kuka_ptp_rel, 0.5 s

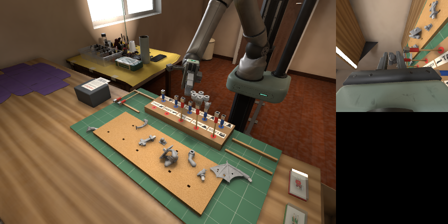R joints 33 32 8 118 -58 -66 -75, 641 -99 182, 90 43 -5, 2 -15 -99, 23. Torso joints 449. Base. Camera 1122 138 491, -66 -44 -61, -56 83 0

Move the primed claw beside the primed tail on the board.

PTP_REL {A1 -4.25, A2 -0.24, A3 -4.51, A4 -7.86, A5 5.92, A6 16.33, A7 -7.14}
